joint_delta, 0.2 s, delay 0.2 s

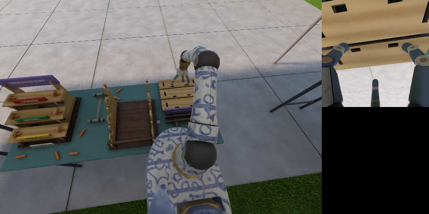R joints 17 63 13 67 -15 44 -53, 668 -97 95, 12 0 -99, 61 79 7, 130, tips 0 -73 147, 63 36 146, -63 36 146. Torso joints 591. Base. Head -7 60. Camera 6 143 850, 49 -6 -87, -12 -99 0

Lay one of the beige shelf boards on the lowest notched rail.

R494578516378480544420501t500500500i500500500m500500500 B500500500
